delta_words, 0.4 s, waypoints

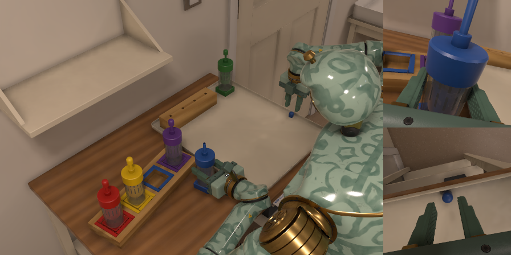R 330 963 1207, -1 100 0, 71 1 -71, 32. L 1 933 891, -66 14 74, 74 -1 67, 54. Base. Camera 1017, -2 66 75, 100 4 0

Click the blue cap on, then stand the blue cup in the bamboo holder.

R down 33 tipaway 0 L right 0 close 10 B500500500
